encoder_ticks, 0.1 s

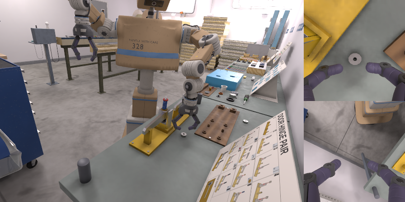R joints 142 36 -124 111 -75 37 74, 357 -292 1147, 0 0 -100, 12 99 0, 50, tips 0 -33 146, 0 33 147. L joints 88 10 -122 55 -61 15 60, 481 218 857, 0 0 -100, -17 99 0, 37, tips 0 27 130, 0 -27 130. Torso joints 563. Base. Camera 1149 36 1311, -91 1 -42, -2 100 8
3665,2454,635,3309,1190,2469,2891,50,0,-33,146,0,33,147,3045,2163,664,2678,1354,2222,2728,37,0,27,130,0,-27,130,563,0,0,2048

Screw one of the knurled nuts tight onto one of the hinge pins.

3665,2454,635,3309,1190,2469,2891,50,0,-34,146,0,33,147,3020,2144,650,2635,1371,2228,2710,38,0,28,131,0,-27,130,563,0,0,2048
